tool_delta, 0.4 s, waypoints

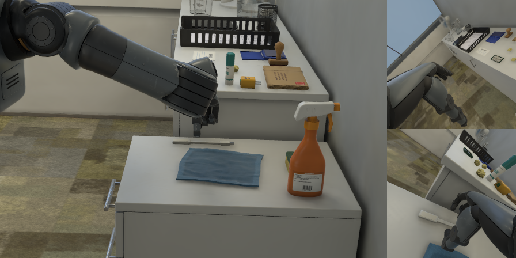R 40 619 1652, -1 100 -1, 24 1 97, 31, tips 17 13 111, 27 78 110, 6 44 75, -13 40 66. L -307 154 1785, 0 100 0, -17 0 -99, 96, tips 17 13 122, 29 -106 123, 6 -107 125, -18 -107 121. Camera 654, 1 35 94, 100 -3 0

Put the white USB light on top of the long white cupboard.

R501502536499500500486t500510497i499489498m500500501r500500500 L500500500
